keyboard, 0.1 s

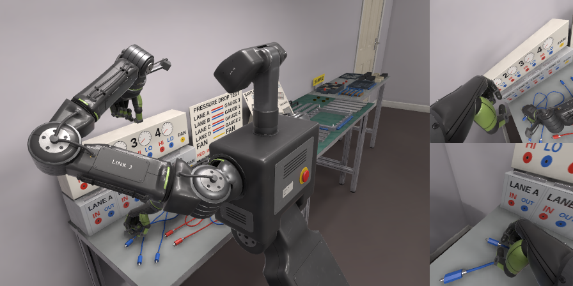R -331 718 804, -21 88 -42, -88 1 47, 4, tips 18 33 106, 18 61 108, 6 43 74, -10 40 66, -21 39 59. L -269 302 836, 0 100 0, 75 0 -67, 4, tips 17 -33 106, 18 -61 108, 6 -44 74, -10 -40 66, -22 -39 60. Base. Camera 738, -3 42 91, 100 6 0

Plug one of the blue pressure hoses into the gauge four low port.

R> a1 f2 w1
